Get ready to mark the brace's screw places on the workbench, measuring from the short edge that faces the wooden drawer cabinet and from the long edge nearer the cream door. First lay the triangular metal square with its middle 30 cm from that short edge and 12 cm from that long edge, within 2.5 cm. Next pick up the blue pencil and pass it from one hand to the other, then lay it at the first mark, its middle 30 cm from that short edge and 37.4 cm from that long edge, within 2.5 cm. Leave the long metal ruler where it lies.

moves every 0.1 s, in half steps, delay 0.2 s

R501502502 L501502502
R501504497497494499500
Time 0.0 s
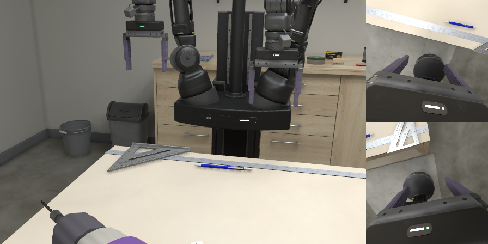C518 R472556548500600500403500524110e497483629 L565572502500600500403500524110e607489573

R501508491495484498500
R502516484491474495500
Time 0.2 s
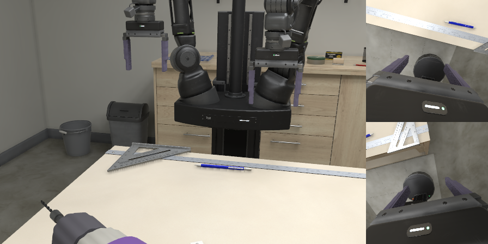C518 R472556548500600500403500523110e497483629 L565572502500600500403500524110e607489573

R502522473491468493460
R501528462488466492460
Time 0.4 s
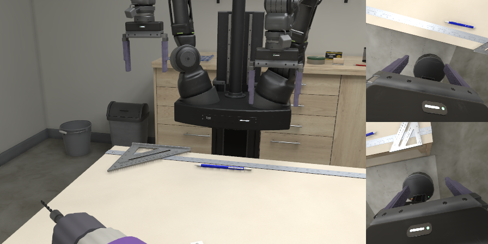C518 R472557546502600498401502516110e496483629 L565572502500600500403500524110e607489573

R502532454488466492460
R501536452489464494460
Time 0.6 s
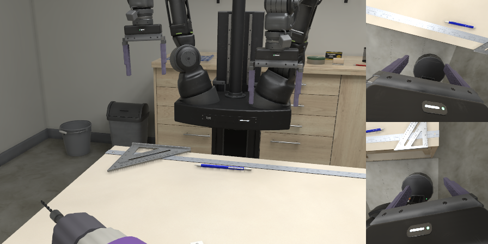C518 R473559543505600494400505503097e492484628 L565572502500600500403500524110e607489573

R503536451487464495460
R503536451486464493460
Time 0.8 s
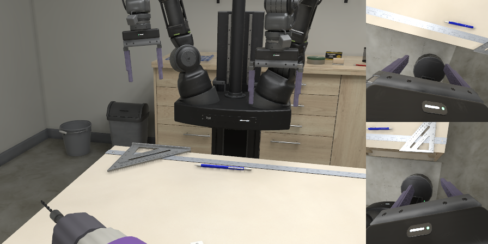C518 R473562539508599492401508493083e485485626 L565572502500600500403500524110e607489573

R503536451486464493462
R501536452486466493500
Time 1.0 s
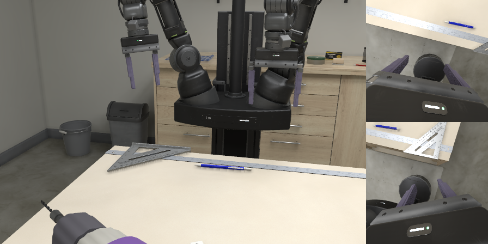C518 R473567532513598488404509475061e477488624 L565572502500600500403500524110e607489573

R501536452489466494500
R501538452489464494500
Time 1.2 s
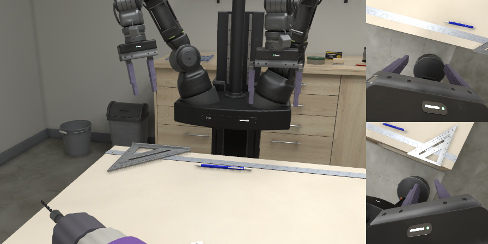C518 R473571526518597485408511462043e469491620 L565572502500600500403500524110e607489573

R504538453486464493500e443550463
R504538457486466493500
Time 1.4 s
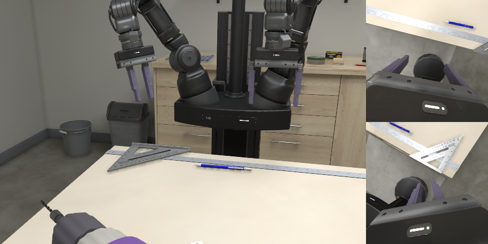C518 R473575521522596485415512449027e462496616 L565572502500600500403500524110e607489573

R502542460486466493500
R504544464489464494500
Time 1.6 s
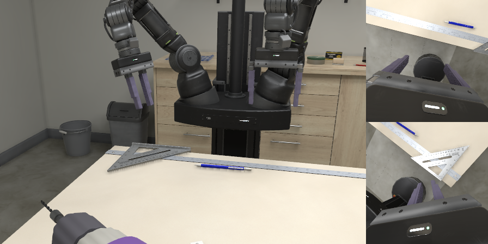C518 R473579516527595483423511437027e455502612 L565572502500600500403500524110e607489573

R505546470489464494500
R504546479486466493500
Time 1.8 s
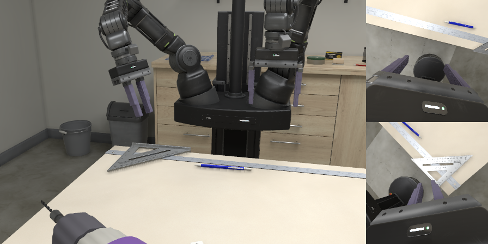C518 R474584511532593483432510427027e450508608 L565572502500600500403500524110e607489573

R503542488486466493500
R504532494489466494500
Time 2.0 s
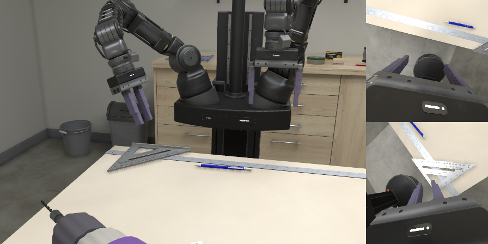C518 R474589508537592484443509418027e446514603 L565572502500600500403500524110e607489573

R504526498489464494500
R504520500489468494500
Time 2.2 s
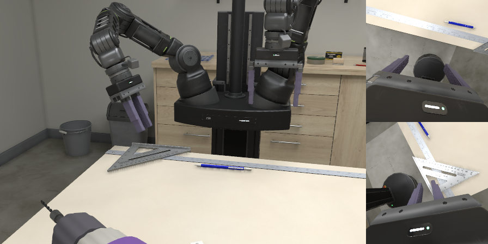C518 R474592507541590484452506413027e443519601 L565572502500600500403500524110e607489573

R503514503491474495500
R503506503494482496500
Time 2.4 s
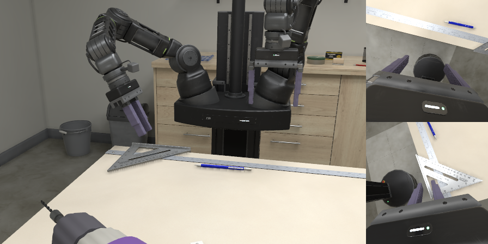C518 R474595506546588487468503405027e441524599 L565572502500600500403500524110e607489573

hold
hold
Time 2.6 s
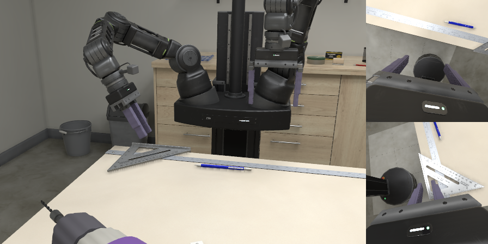C518 R475596506548587489476501403027e439527598 L565572502500600500403500524110e607489573

hold
hold
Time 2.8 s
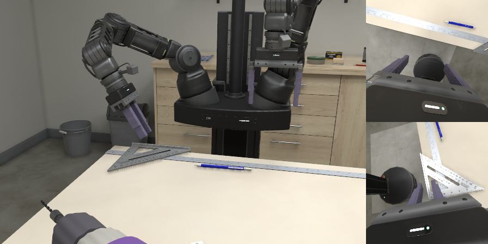C518 R475596506549586489478500402027e439528598 L565572502500600500403500524110e607489573

hold
R503502503
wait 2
R501502502
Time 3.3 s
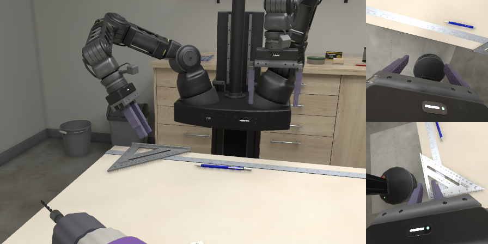C518 R475597507549586489478500403027e439528598 L565572502500600500403500524110e607489573

R504510500
R506520499
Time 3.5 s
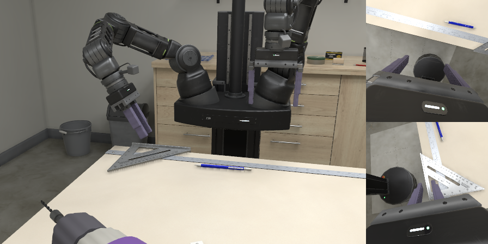C518 R475597507549586489478500403027e439528598 L565572502500600500403500524110e607489573

R507528501499502503500
R505532502e496508500
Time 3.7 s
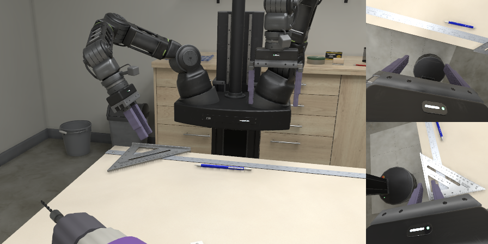C518 R475597507549586489478500403027e439528598 L565572502500600500403500524110e607489573

R503528501
R502522499
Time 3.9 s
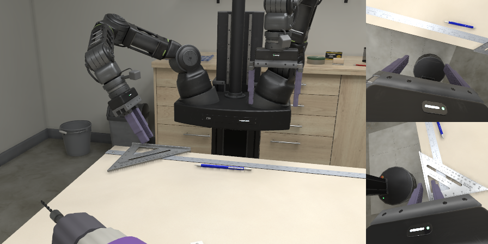C518 R476601506548587488477500403027e439529598 L565572502500600500403500524110e607489573

R503514501
R503508501
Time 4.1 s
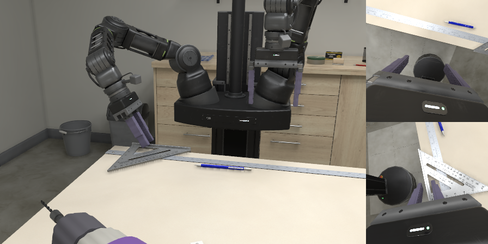C518 R476604506548587488477500403027e438531597 L565572502500600500403500524110e607489573

hold
hold
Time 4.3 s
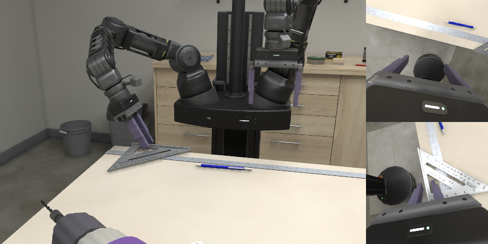C518 R476605506548587488477500403027e438531597 L565572502500600500403500524110e607489573

R501500502500500500473
hold
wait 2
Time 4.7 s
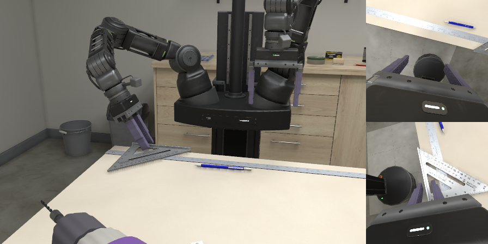C518 R476605506548587488477500403027e438532597 L565572502500600500403500524110e607489573

R503502501
hold
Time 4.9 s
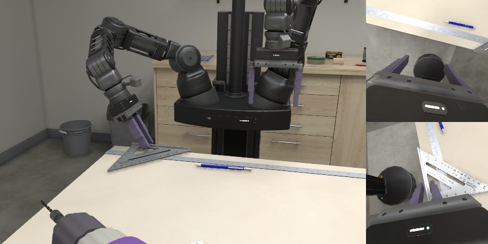C518 R476605506548587488477500403018e438532597 L565572502500600500403500524110e607489573

hold
hold
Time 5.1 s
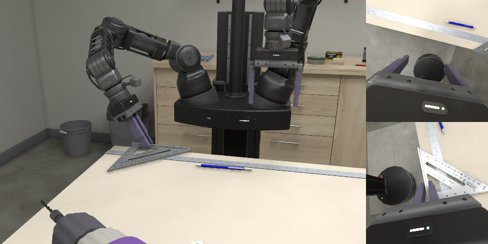C518 R476605506548587488477500403012e438532597 L565572502500600500403500524110e607489573

R501492502 L497504497499510503500
R501482502 L490506491497522503500
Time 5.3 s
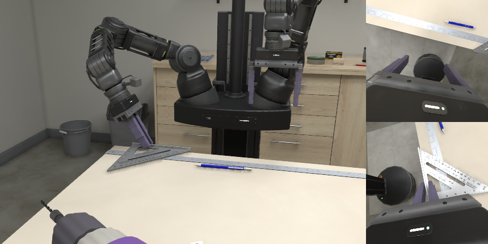C518 R476605506548587488477500403011e438532597 L565572502500600500403500524110e607489573

R504474498 L480508484495530504500
R504472494 L474512479496536506460
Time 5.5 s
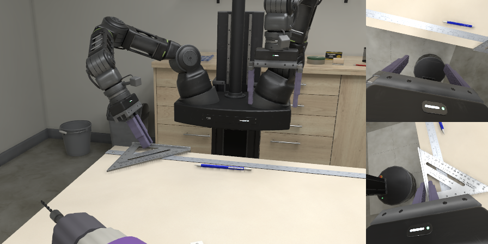C518 R476604506548587489477500403011e438531597 L564573501499600500404499529110e607489573

R505468481497510499500 L466516471496538506460
R507466466499520498500 L459518465496538506460
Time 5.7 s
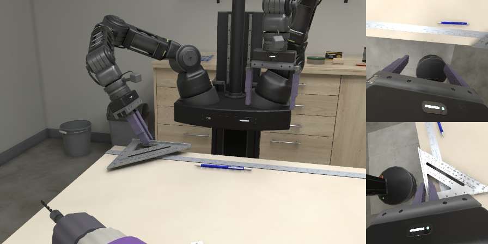C518 R476601506548587489477500403011e438530597 L561573499497600498409498541110e607489572

R509476450499528498500 L457518464495538509500
R511486439497534499500 L457518464495538509460
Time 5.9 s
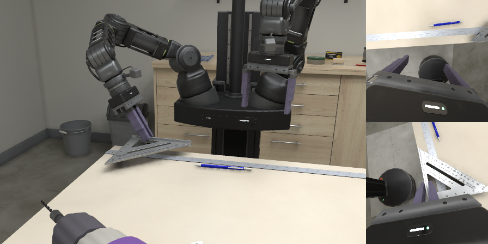C518 R477598503548587486472500404011e439529597 L557575496495600498416497554107e604491569

R512494436498536501500 L457518464494538507460
R509498435498536501500 L457518464494538507460
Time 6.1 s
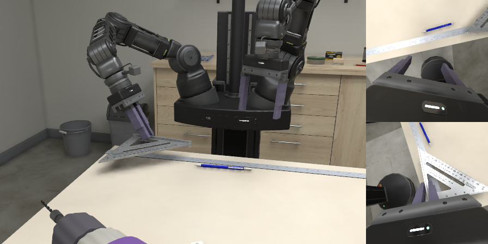C518 R478596497546587481461501408011e441528595 L552577491492600497425495566089e602492565

R509500435497536499500 L458520463494538507460
R510498437499538498500 L457520466496538506468
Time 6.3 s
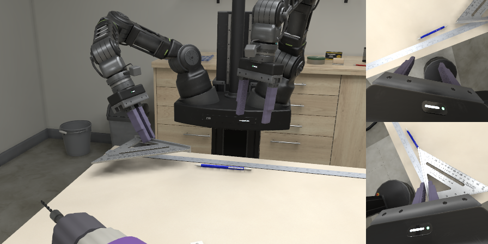C518 R479595490543587475449500414011e443527592 L547579487489599497435495576071e599495561

R510498437500538500500 L460522467496536506500
R510500437498536501500 L460526467495536509500
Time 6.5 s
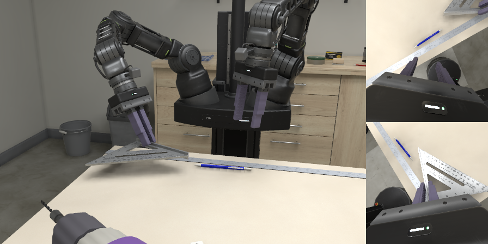C518 R480595482540586469437501422011e445526588 L542581483486599498447495585053e596498557

R512500436497536499500 L464532467495538509500
R510500437497536499500e532500463 L468536470494538507500
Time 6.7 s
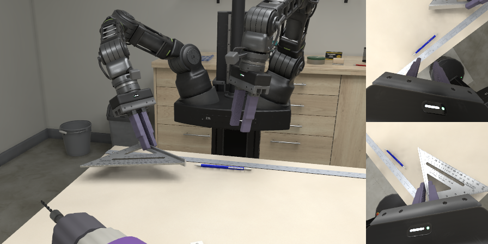C518 R480595475535587464426501432011e448525584 L538583479484599499460495591035e593501552

R510498437498536501500e537502460 L473538477494538507500
R508498438498536501500 L481538482494538507500
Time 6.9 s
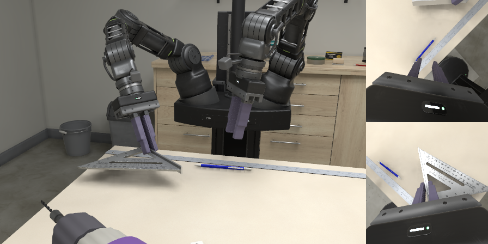C518 R482595468530586459418502443011e452525580 L534587475481598500474495596034e591506548

R511500439498536501500 L489532489494538507500
R509500440498536501500 L493528494494536507500
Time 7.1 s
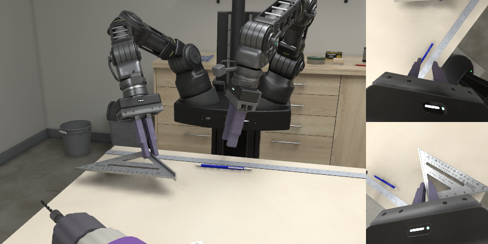C518 R483595461524586456411502455011e455526576 L531591473479598501489496599034e589510544

R509500440498536501500 L497520499496532506500
R507504440500536500500 L500512500498524505500
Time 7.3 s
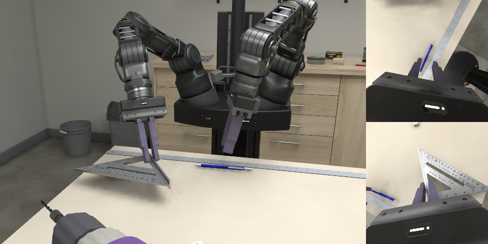C518 R484595454518586453405502468011e461527571 L530594472477597503503498600034e589513542

R506510447500536500500 L501506502499514503500
R505516456498536501500
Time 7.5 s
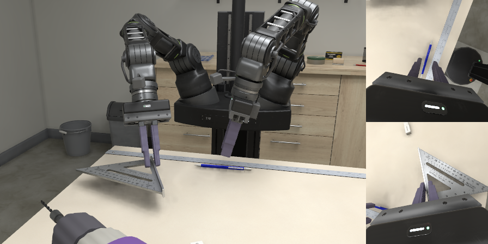C518 R484595447511586451402502481011e467528566 L529596471475597504515499599034e590515540

R502518469498536501500
R499520483498536501500
